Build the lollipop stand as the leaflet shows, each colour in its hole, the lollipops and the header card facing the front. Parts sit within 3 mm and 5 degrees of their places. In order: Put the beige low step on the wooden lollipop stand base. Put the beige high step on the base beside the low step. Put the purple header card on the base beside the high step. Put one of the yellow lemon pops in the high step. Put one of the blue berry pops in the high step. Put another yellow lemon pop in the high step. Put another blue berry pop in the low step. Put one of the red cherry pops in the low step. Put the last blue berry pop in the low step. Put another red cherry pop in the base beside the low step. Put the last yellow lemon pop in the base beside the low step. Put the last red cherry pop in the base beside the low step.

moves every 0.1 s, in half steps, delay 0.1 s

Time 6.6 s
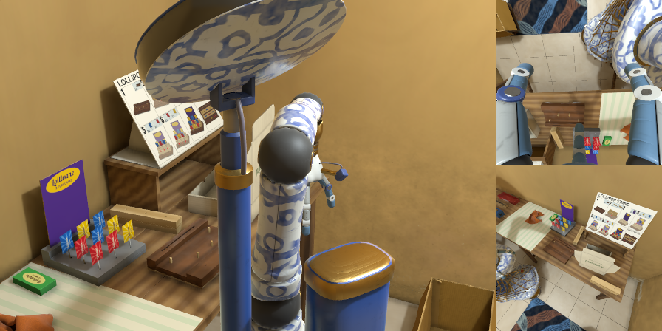C525 R530684579500600500414500449142t500418647i571541647m429541647e514613500

hold
R500494500
R500482500e500482500
R500466500e500464500
R500454500e500454500
R500446500e500456500
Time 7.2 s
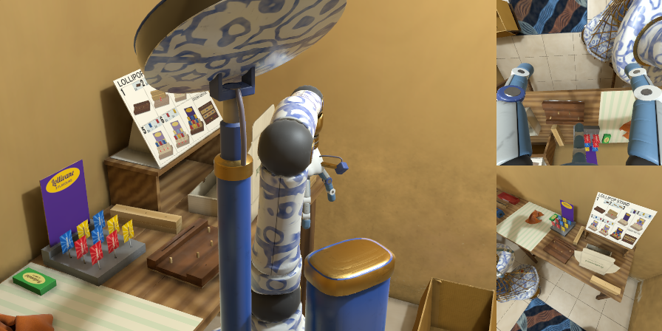C525 R530678579500600500414500449142t500418647i571541647m429541647e514607500

R500448500e500456500
R500456500e500458500
R500458500e500458500
R500458500e500458500
R500464500e500458500
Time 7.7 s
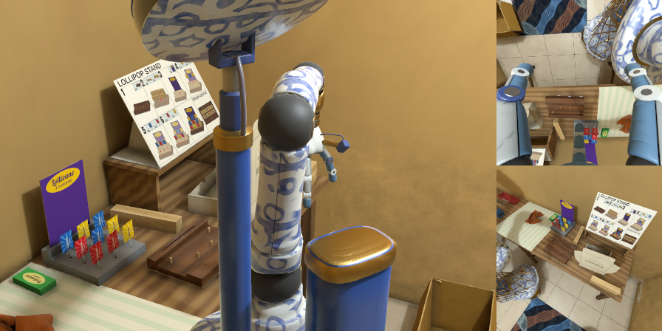C525 R530665579500600500414500449142t500418647i571541647m429541647e514595500

R500474500e500460502
hold
hold
hold
hold
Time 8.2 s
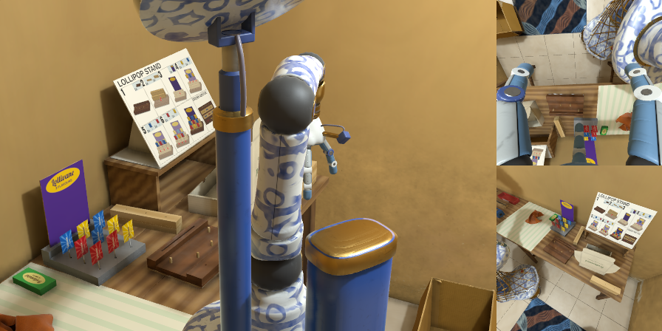C525 R530662579500600500414500449142t500418647i571541647m429541647e514590500

hold
B500499501
B503494506
B507484515
B511474525
B514465534
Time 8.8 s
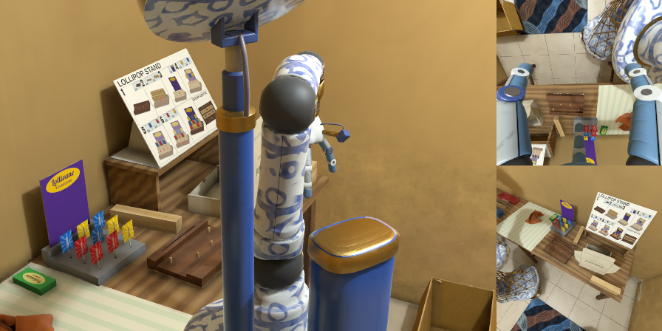C525 R530662583501600500415501447142t500418647i571541647m429541647e518590505

B518457542
B522450549
B526444554
B527441557
B528439560
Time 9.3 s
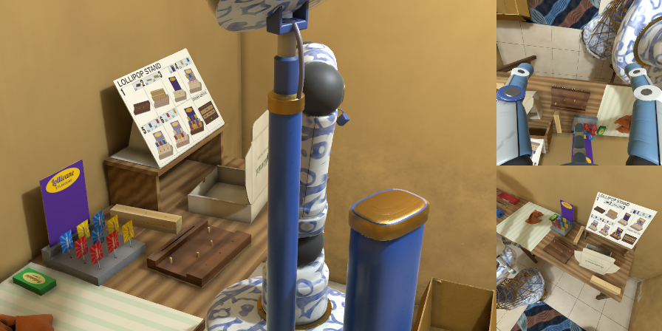C525 R531662607500600500426500433142t500418647i571541647m429541647e533590530

B529438562
B528438561
B527440559
B527443557
B522450549
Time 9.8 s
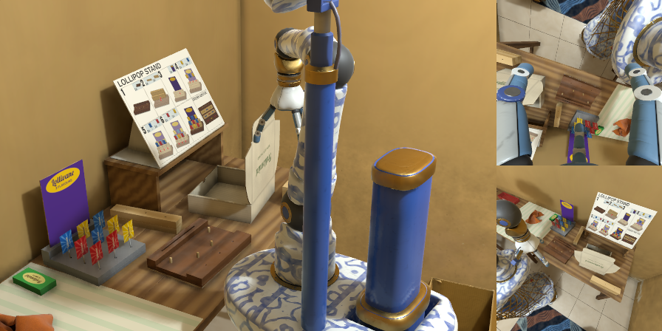C525 R521662641502600499443500418142t500418647i571541647m429541647e546591560

B517458540
B514467532
B511475524
B506485515
hold
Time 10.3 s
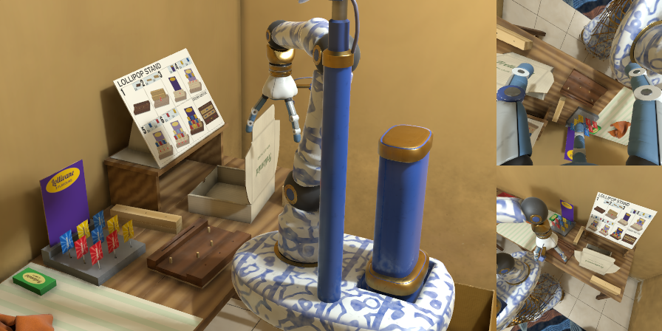C525 R519661655500600500453500412142t500418647i571541647m429541647e550591576

hold
hold
hold
hold
hold
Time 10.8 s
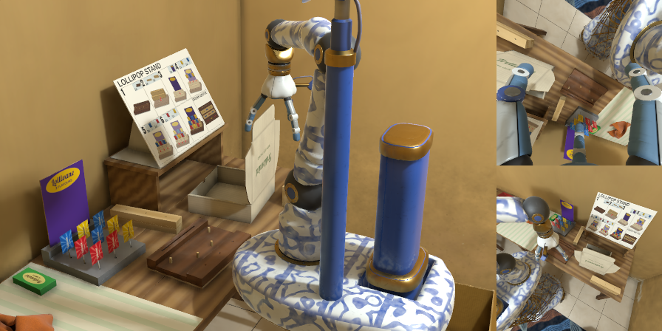C525 R519662656500600500454500411142t500418647i571541647m429541647e550591576

R500504498
R491510502500504500500t500506500i495497500m505497500
R480516506500512502500t500512500i490494500m510494500
R463530513502524502500t500511500i490494500m510494500
R449544520502534502500t500509499i491495499m509495499
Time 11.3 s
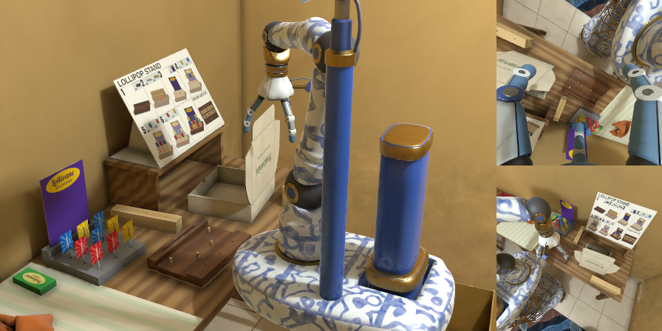C525 R515664657500600500448500414130t500427647i563537647m437537647e548591579

R438552522501542504500t500506500i491495500m509495500
R436552522503548505500t500505500i490495500m510495500
R439550518503550505500t500506500i490494500m510494500
R443546517503550505500t500507500i490494500m510494500
R447544518503550507500t500508500i492495500m508495500
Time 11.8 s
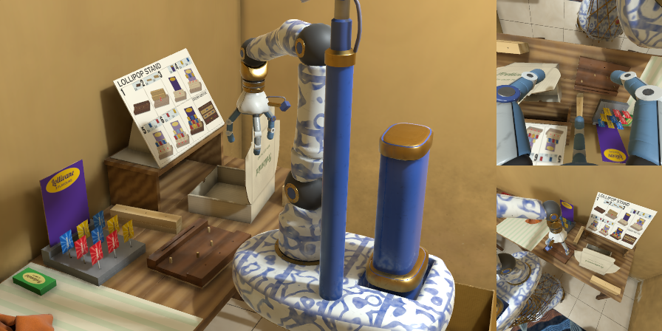C525 R498677663498600502418500442102t500437647i549529647m451529647e538589590

R450542516503548507500t500508500i496498500m504498500
R452540515503548505500t500508500i497498500m503498500
R452540515503550505500t500504500i499500500m501500500
R452540515503550505500t500503500i489494499m511494499
R454540515501550504500t500499500i499499500m501499500
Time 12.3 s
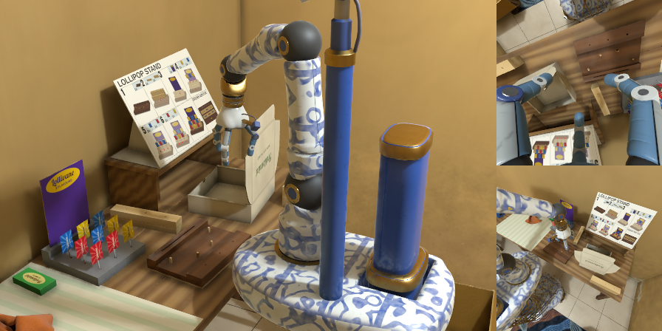C525 R484688668496600506401497485085t500447647i543525647m457525647e529591600

R454538513501550506500t500503500
R454536513503548507500t500503500i504502500m496502500
R457536512503548505500
R456536514503550505500
R454536513503550505500
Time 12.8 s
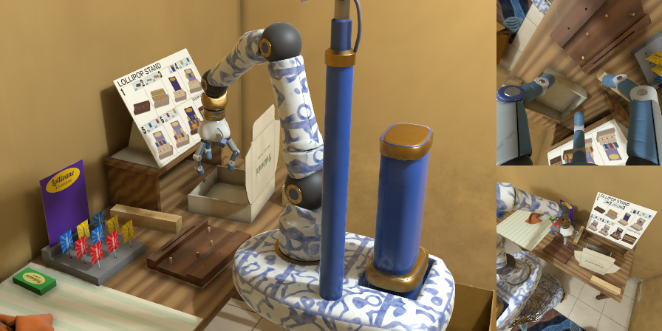C525 R471698672496599509405493530081t500450647i542524647m458524647e518594607

R455536511503550505500
R454538513503550505500
R454538513503550505500
R456536514503548505500
R454536513503548507500
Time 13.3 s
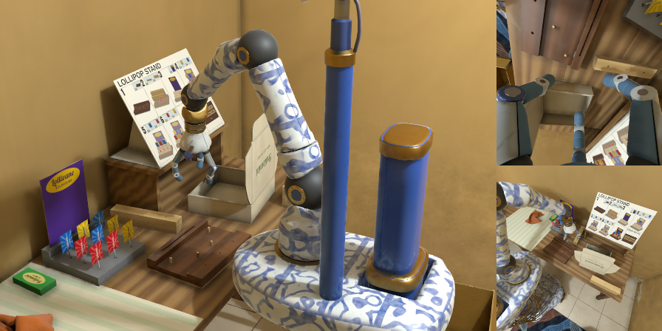C525 R458708676498599513428489569081t500451647i542524647m458524647e505600613

R452538515503550507500
R452538513503550505500
R452540513503548505500
R448540514503548505500
R446542515503548505500
